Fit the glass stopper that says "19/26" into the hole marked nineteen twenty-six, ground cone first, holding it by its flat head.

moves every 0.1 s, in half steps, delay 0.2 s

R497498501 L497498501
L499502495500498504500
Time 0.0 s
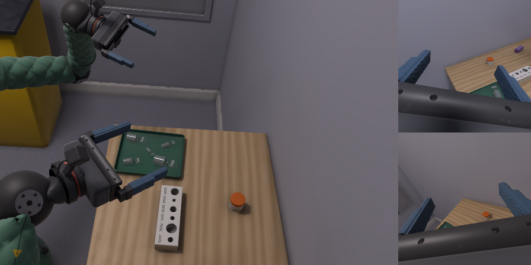C548 R488637358578512561561504421110e419700224 L476664466590512459457531415110e398761553

L501506487502496513500
L503514476501492522500
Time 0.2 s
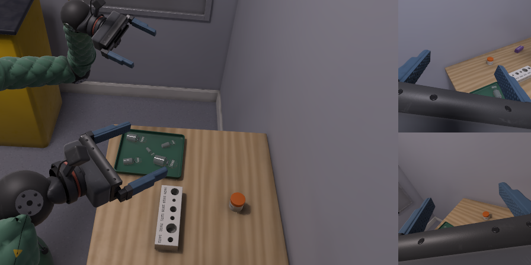C548 R488637358578512561561504421110e419700224 L476664466590512459457531415110e398761553

L505520468502490532492
L506524466503488534500
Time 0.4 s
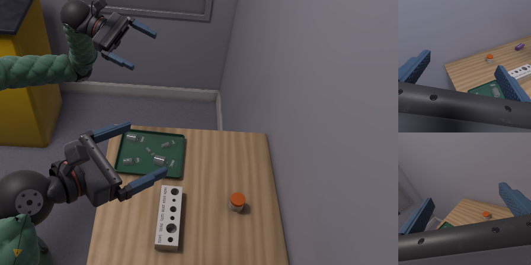C548 R488637358578512561561504421110e419700224 L477666465590518461457529415110e400759553

R497496498 L504526465502488536492
L504528465502488536500
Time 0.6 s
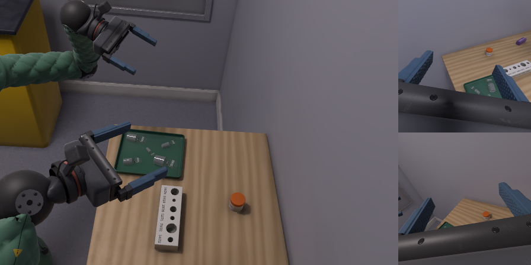C548 R488637358578512561561504421110e419700224 L478668461589529465457524413102e405753553

L504528465503488537492e563454473
L503530464503488537500e546436493
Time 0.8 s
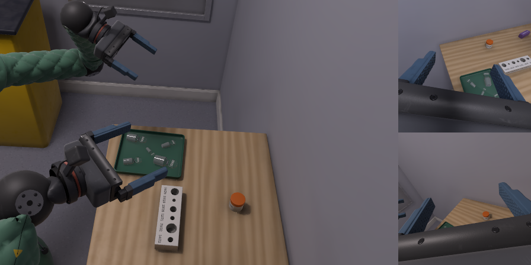C548 R488637358578512561561504421110e419700224 L479672457586541469458519411094e412748551

L502532466502488536492e531422511
L500532469502488536500e524420514
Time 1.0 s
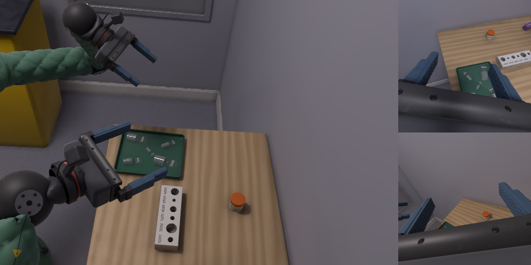C548 R488637358578512561561504421110e418700224 L480675453581553473460515409086e419742548

L500532469502488536492e524420507
L501532468502488536500e524426503
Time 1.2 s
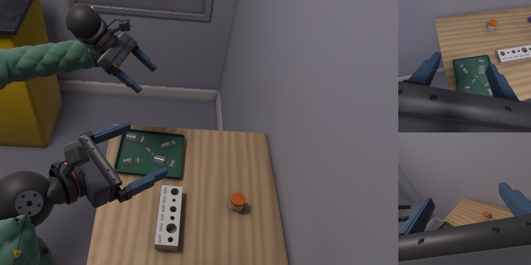C548 R488637358578512561561504421110e418700224 L480679450574563477463510408078e423734550

L500534469502488536493e523436500
L499534471502488536500e524440496
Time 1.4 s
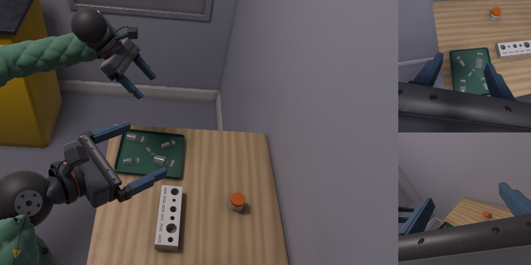C548 R488637358578512561561504421110e418700224 L481683446566573481467506406070e425724551

L499534471502490536492e521438492
L499534471502490536500e520438491
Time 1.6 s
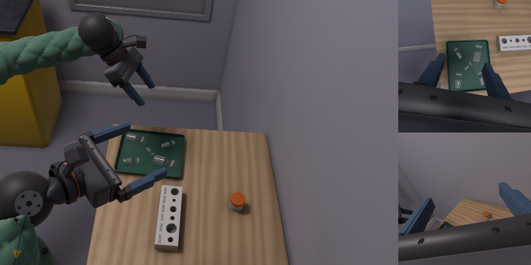C548 R488637358578512561561504421110e418700224 L481687443557581485471503404063e428717551

L498534473502488536492e519442488
L497536475502488536500e518450490
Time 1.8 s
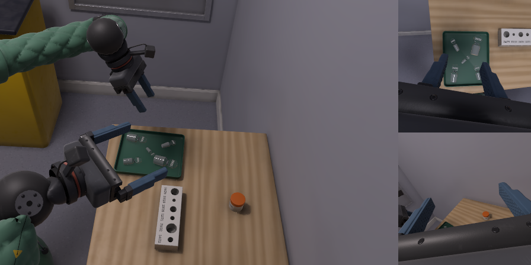C548 R488637358578512561561504421110e419700224 L481691439546588488474500403055e430710550

L497534475500488535492e516452489
Re503506502 L497534475500488535500e515450486
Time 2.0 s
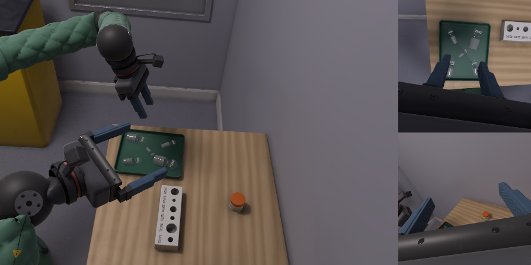C548 R488637358578512561561504421110e418700224 L481694437537592490478498402047e432703549

Re502502501 L496530476502488536496e516446484
L493534480502488536500e515452483
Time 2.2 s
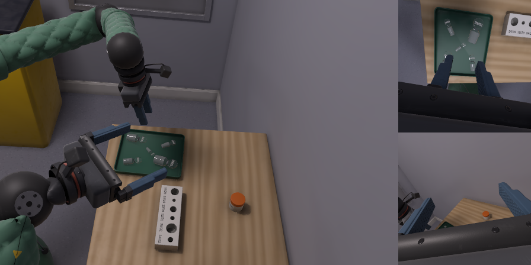C548 R488637358578512561561504421110e418700224 L481700434521597492485495401039e434697548

L495532481502488536500e518460478
L494532483501488533500e518472478
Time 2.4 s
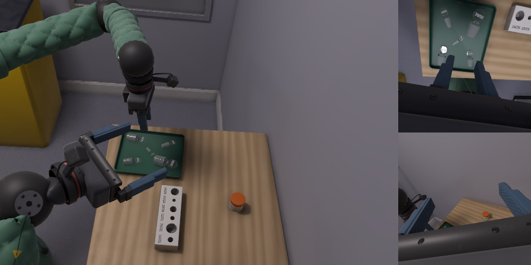C548 R488637358578512561561504421110e418700223 L481704431508599494490495401035e435691547

L494532483500488535500e520480475
L493532484502486536500e523498474
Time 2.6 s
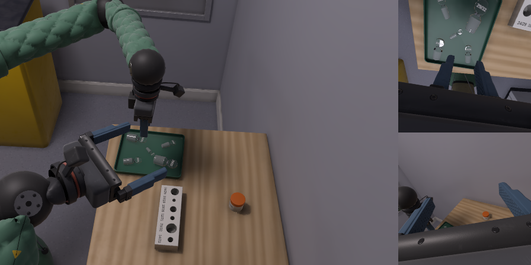C548 R488637358578512561561504421110e418700223 L480707429495600495495494400035e437685545

L492532486502486536500
L491530488502488536500
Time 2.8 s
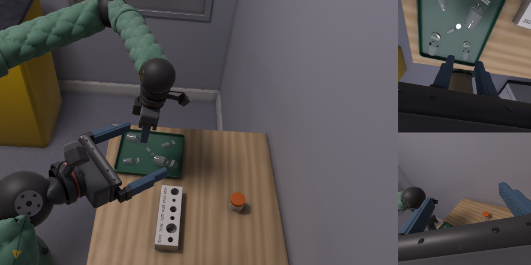C548 R488637358578512561561504421110e418700223 L480711427482598494501494400035e438683543

L492530490502488536500
L492528490501488533500
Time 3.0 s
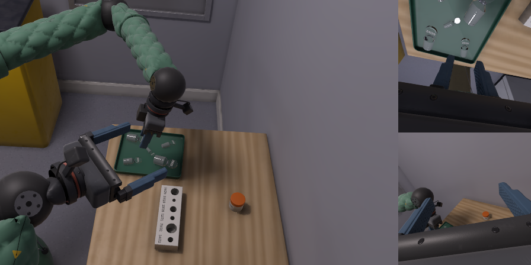C548 R488637358578512561561504421110e418700223 L479715425469595494507496400035e441684540

L491524492501490529500
L491526495501494522500
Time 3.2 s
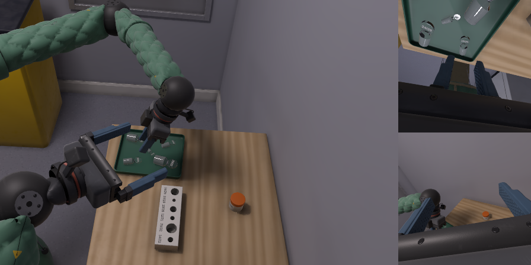C548 R488637358578512561561504421110e418700223 L479718424457590493512498401035e443687538

L495532497
L496526500501498503500
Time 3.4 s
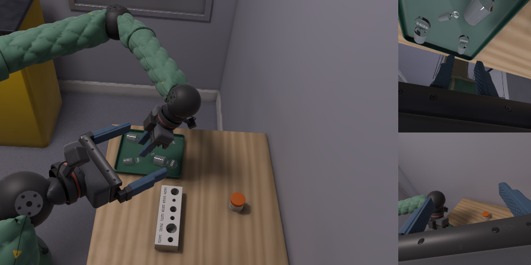C548 R488637358578512561561504421110e418700223 L478721423448585492515500401035e444690536

L497510501
hold
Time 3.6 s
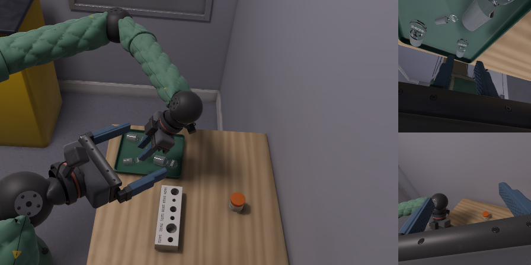C548 R488637358578512561561504421110e418700223 L478725422446584492515500401035e444693536

hold
hold
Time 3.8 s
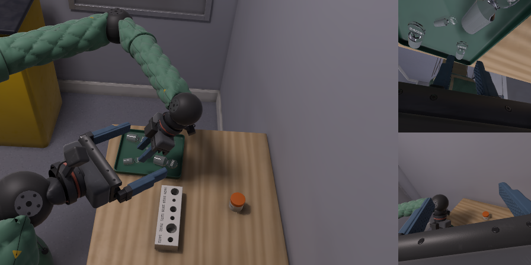C548 R488637358578512561561504421110e418700223 L477726422446584492516500401035e444693536

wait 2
L497496505
L495494504
hold
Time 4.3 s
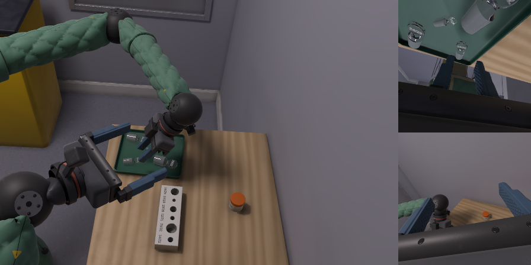C548 R488637358578512561561504421110e418700223 L477726422446584492516500401035e444693536

hold
hold
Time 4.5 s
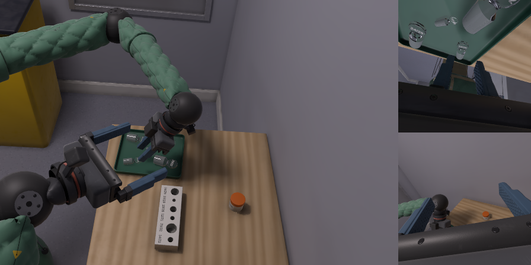C548 R488637358578512561561504421110e418700223 L477725423446584492516500401035e444693536

L491514507
L485530510498500499500
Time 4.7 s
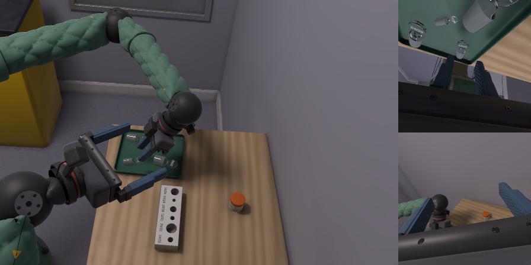C548 R488637358578512561561504421110e418700223 L477725423446584492516500401035e444693536

L485540510
L489540507
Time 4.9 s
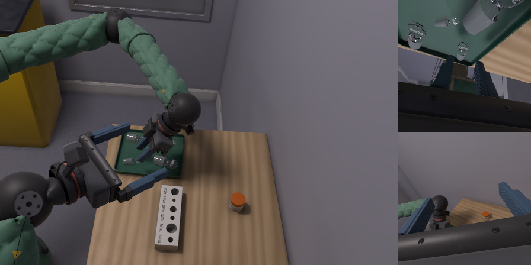C548 R488637358578512561561504421110e418700223 L476728423446584492516500401035e444694537

L491532504
L495520501
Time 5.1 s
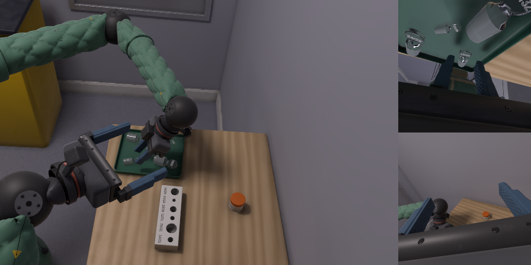C548 R488637358578512561561504421110e418700223 L475732424446584491516500401035e442696538

L497508501
hold
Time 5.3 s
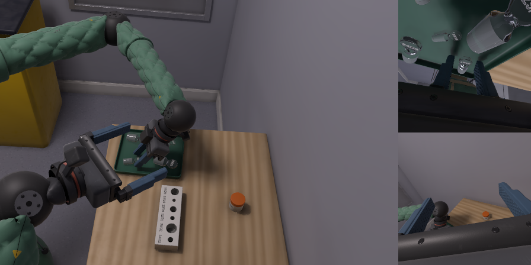C548 R488637358578512561561504421110e418700223 L474736424446584491516500401035e442698539

hold
L499498502500500500465
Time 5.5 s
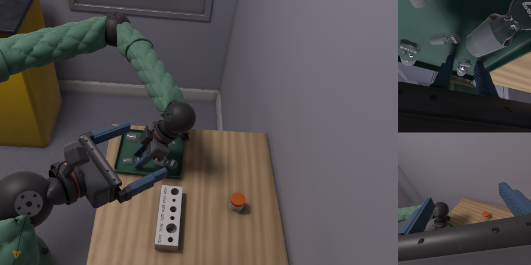C548 R488637358578512561561504421110e418700223 L474736424446584491516500401035e442699539

hold
hold
hold
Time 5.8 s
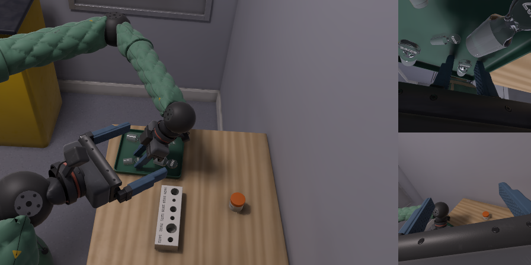C548 R488637358578512561561504421110e418700223 L474737424446584491516500401035e442699539

hold
hold
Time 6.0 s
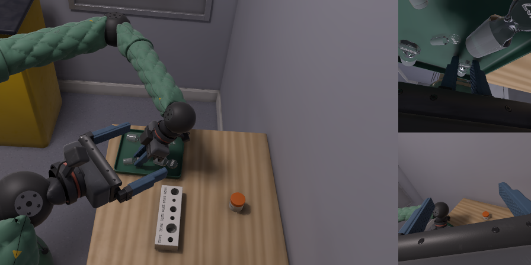C548 R488637358578512561561504421110e418700223 L474737424446584491516500401020e442699539

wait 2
L498482499500502493500
L502464497500502484500
L508452491500502472500
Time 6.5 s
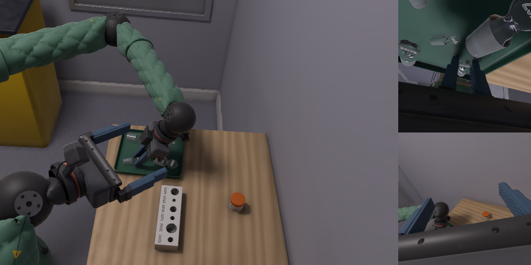C548 R488637358578512561561504421110e418700223 L474736424447584491516500401020e442699539

L512450484502504466500
L517450475501504463500e513456482
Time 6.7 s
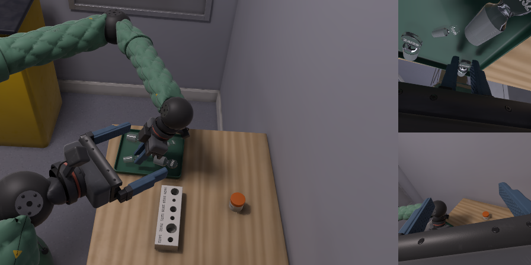C548 R488637358578512561561504421110e418700223 L475732423453588492515499401020e442696539

L523452469502504462500e517458480
Re506508506 L528458465502504462500
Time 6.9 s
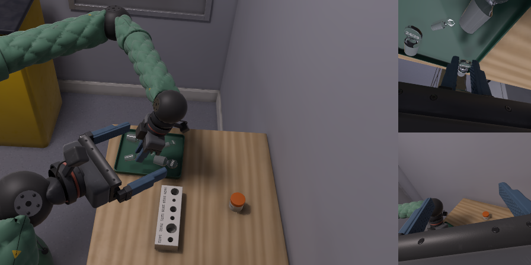C548 R487637358578512561561504421110e418700223 L476728422462592493514498401020e442692538

L531460460500506461500
L533470457500506461500
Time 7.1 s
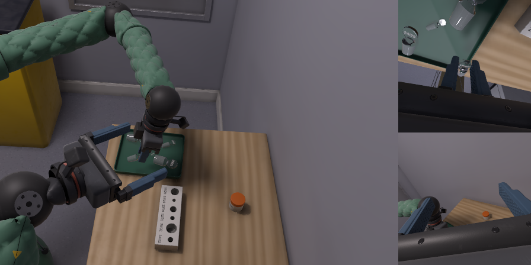C548 R488637358578512561561504421110e418700223 L480722417479598494511497401020e444687537

L537466454500504461500e523466462
L535474453502504462500
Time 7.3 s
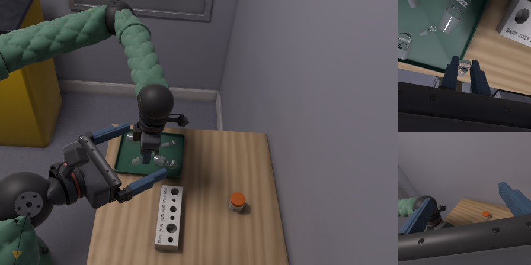C548 R488637358578512561561504421110e419700224 L483719413493600495508496400020e446684534

L536480452502504462500
L536484452500504461500
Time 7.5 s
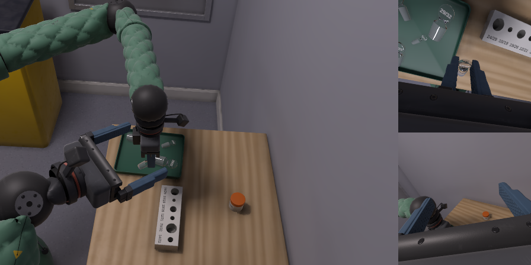C548 R488637358578512561561504421110e419700224 L488715408508600496506495400020e448680530

L536486452500506461500
L533490452500506461500
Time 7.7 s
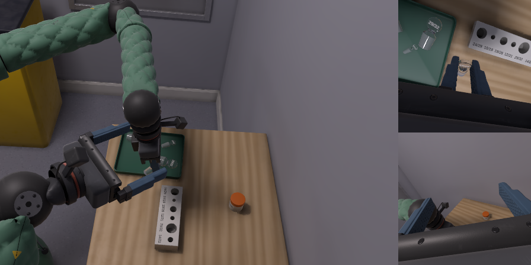C548 R488637358578512561561504421110e419700224 L492714402522598497504496400020e450677526

L529496455500504461500
L526500457502504462500
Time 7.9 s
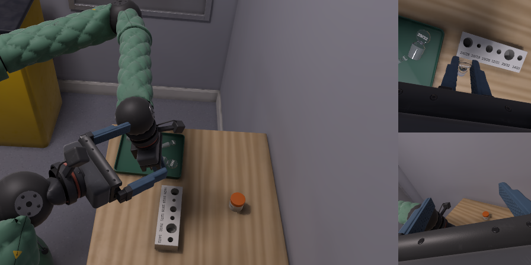C548 R488637358578512561561504421110e419700224 L496713396536593496501496400020e452675522

L526502460503504460500
L521506466500504461500
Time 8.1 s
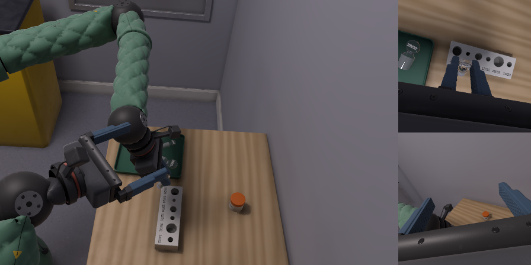C548 R488637358578512561561504421110e419700224 L499713391549587496499496400020e454674519

L516510470500504461500e514508473
L509512477501504463500e512508477
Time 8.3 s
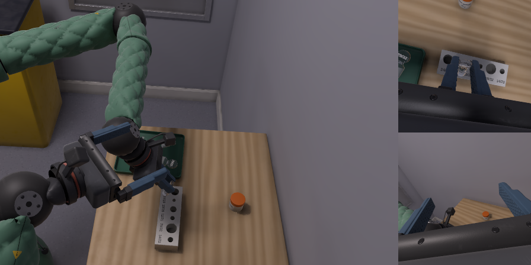C548 R488637358578512561561504421110e419700224 L502713387561579497497498400020e456674515

L503512483502504469500
L501516491502504478500
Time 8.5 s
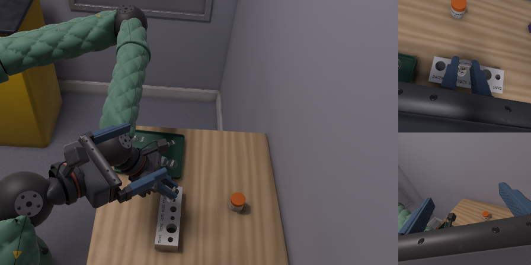C548 R488637358578512561561504421110e419700224 L504715384571570496496499400020e458674512

L499516495499502486500
L498510499
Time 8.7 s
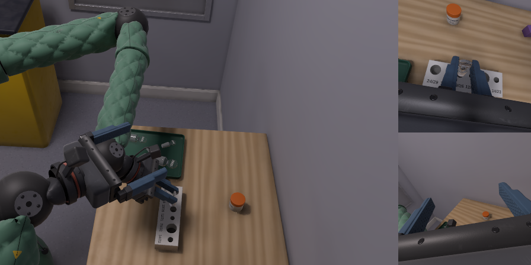C548 R488637358578512561561504421110e419700224 L504716382578562495494500400020e459675510

hold
hold
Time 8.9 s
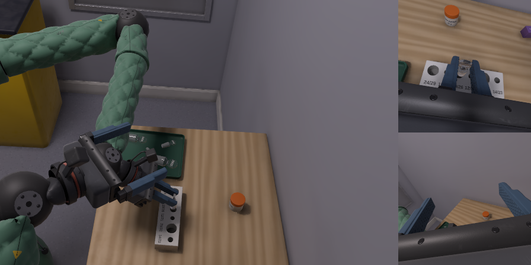C548 R488637358578512561561504421110e419700224 L504718381581559495493500400020e459677510

L497496501
hold
hold
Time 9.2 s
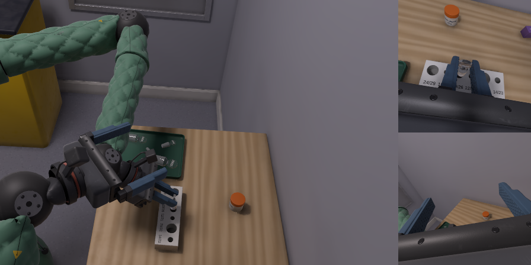C548 R488637358578512561561504421110e419700224 L505718381581559495493500400020e459677510

L498500503
L500504504503500499500
L500506504
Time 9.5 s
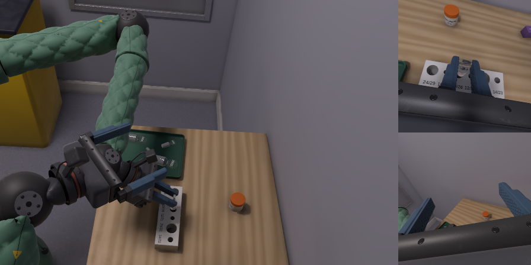C548 R488637358578512561561504421110e419700224 L505718381581559495493500400020e459677510

L498506503
L496508502
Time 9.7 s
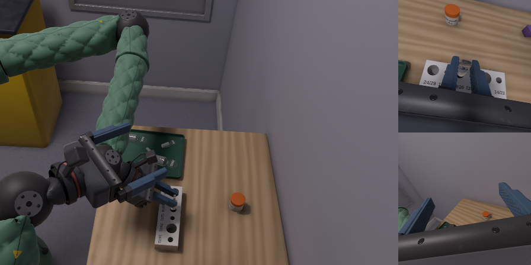C548 R488637358578512561561504421110e419700224 L505719382581558495493501400020e459677510

L497508501
L499506502
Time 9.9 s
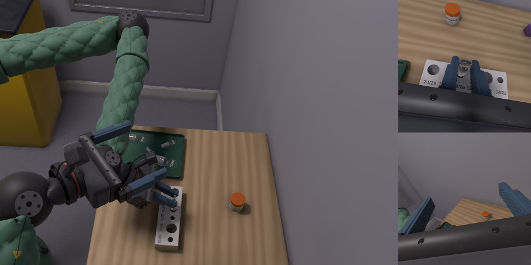C548 R488637358578512561561504421110e419700224 L505720382581559495493501400020e459678510

L499506502
L499506502
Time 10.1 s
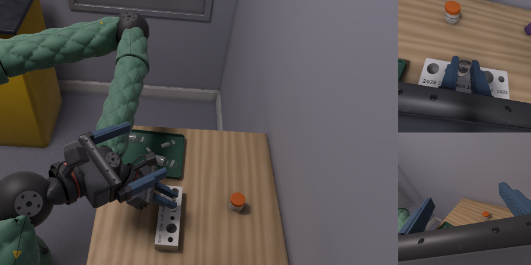C548 R488637358578512561561504421110e419700224 L505722382581559495493501400020e459679510

L497508501
L497508501
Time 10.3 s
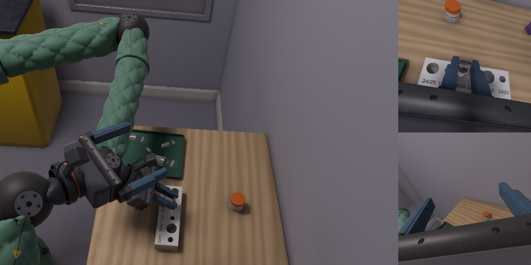C548 R488637358578512561561504421110e419700224 L505723382581559495493501400020e459679510

L496508502e502506497
L498508503
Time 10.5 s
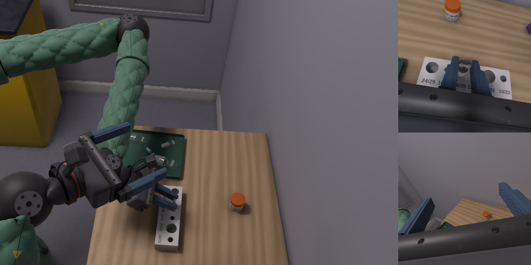C548 R488637358578512561561504421110e419700224 L505724382581558495493501400020e460680510

L499506502
L499508502
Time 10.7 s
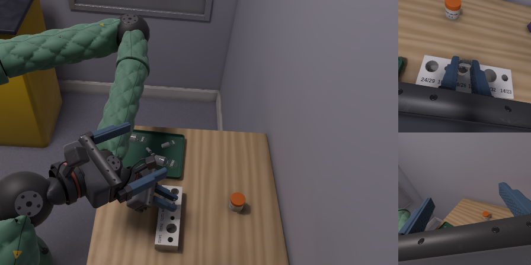C548 R488637358578512561561504421110e419700224 L505725382581558495493501400020e460680509

L497506501
L497504501
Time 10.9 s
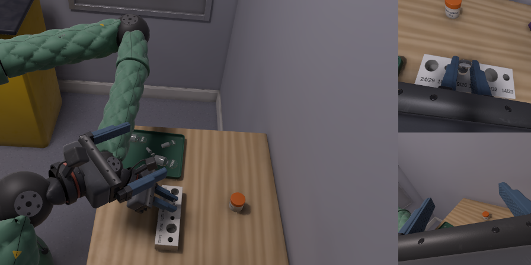C548 R488637358578512561561504421110e419700224 L505726382581559495493501400020e460681509

L499498502
hold
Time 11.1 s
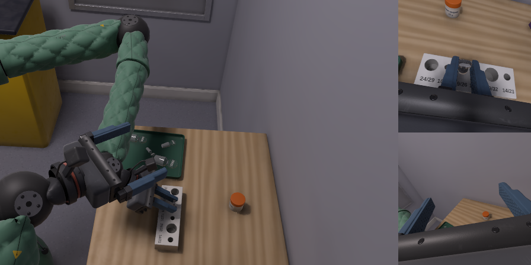C548 R488637358578512561561504421110e419700224 L505726382581558495493501400020e460681509

hold
hold
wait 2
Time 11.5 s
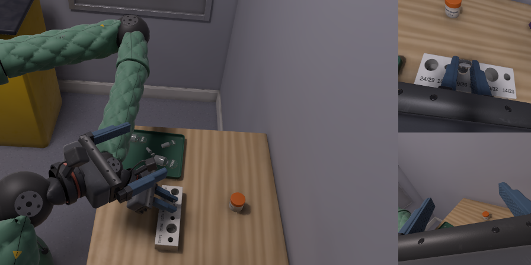C548 R488637358578512561561504421110e419700224 L505726382581558495493501400020e460681509

hold
L499502502
L499506502
L499510502502500501500
L499512502
hold
